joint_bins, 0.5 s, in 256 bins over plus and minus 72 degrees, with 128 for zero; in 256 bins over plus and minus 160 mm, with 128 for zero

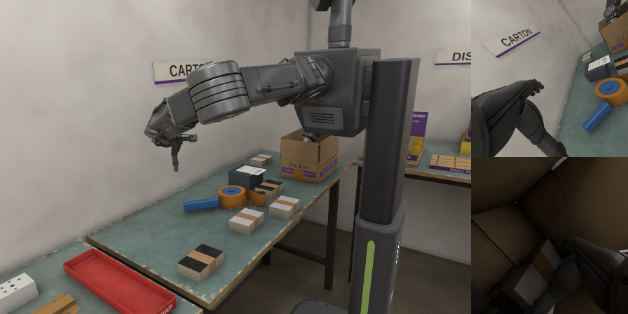R joints 66 81 -120 107 136 -19 -123, 332 -324 35, 31 -3 -95, -1 100 -3, 81, tips 14 -20 98, 17 93 102, 4 89 104, -11 88 102, -24 85 87. L joints 56 94 -76 116 138 -28 -67, 433 313 250, 22 -26 -94, -60 72 -35, 81, tips 12 29 91, 18 -107 92, 3 -108 94, -11 -108 90, -25 -103 72. Torso joints 819. Base. Camera -259 926 531, 58 -76 -30, -80 -59 -4

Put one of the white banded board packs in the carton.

134 133 127 132 119 124 138 255 131 121 125 128 139 125 127 133 127 128 133 127 128 130 128 128 128 128 128 128 128 128 255 128 128 128 128 128 128 128 128 128 128 128 128 128 128 128 128 128 128 128
